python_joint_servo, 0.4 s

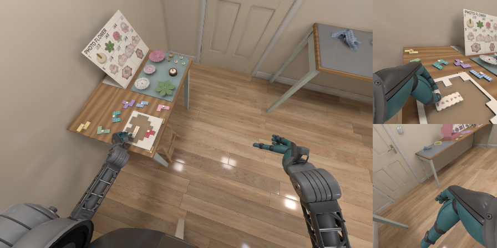R joints -10 43 -2 141 25 -79 107, 451 -247 1046, 40 60 -69, 60 -74 -30, 96, tips 15 -12 123, 21 106 124, 4 106 125, -13 107 122. L joints -38 16 7 117 -29 -50 120, 356 426 810, 62 -9 -78, -11 -99 2, 3, tips 16 -33 124, 16 -59 126, 6 -44 68, -10 -41 61. Torso joints 597. Base. Camera 215 17 1576, 37 12 -92, 30 -95 0
right.servo_j([-0.181, 0.759, -0.032, 2.460, 0.433, -1.379, 1.859])
right.gripper.move(0.096)
right.move_thumb(0.015, -0.012, 0.123)
right.move_index(0.021, 0.106, 0.124)
right.move_middle(0.004, 0.106, 0.125)
right.move_ring(-0.013, 0.107, 0.122)
left.servo_j([-0.665, 0.275, 0.115, 2.047, -0.504, -0.867, 2.092])
left.gripper.move(0.003)
left.move_thumb(0.016, -0.033, 0.124)
left.move_index(0.016, -0.059, 0.126)
left.move_middle(0.006, -0.044, 0.068)
left.move_ring(-0.010, -0.041, 0.061)
torso.move(0.597)
base.move(0.000, 0.000, 0.000)

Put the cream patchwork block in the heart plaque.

left.servo_j([-0.665, 0.278, 0.117, 2.052, -0.496, -0.872, 2.087])
left.gripper.move(0.011)
left.move_thumb(0.016, -0.027, 0.125)
left.move_index(0.015, -0.064, 0.126)
